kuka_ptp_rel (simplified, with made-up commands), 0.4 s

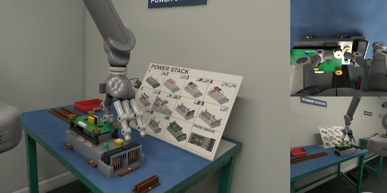R joints 5 20 -11 126 -4 40 76, 467 -108 101, -1 0 -100, -30 -95 0, 28, tips 0 -27 157, 30 107 170, 0 24 160, -30 106 170. Torso joints 746. Base. Camera -129 -564 391, 84 49 -24, 52 -85 6

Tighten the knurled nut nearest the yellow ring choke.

PTP_REL {A1 6.17, A2 -0.47, A3 7.02, A4 0.24, A5 -4.48, A6 -0.39, A7 -28.49}
GRIP(28.4)
SET_index({index_x 0.0, index_y 10.2, index_z -7.2})
SET_ring({ring_x 0.0, ring_y 7.8, ring_z -6.3})
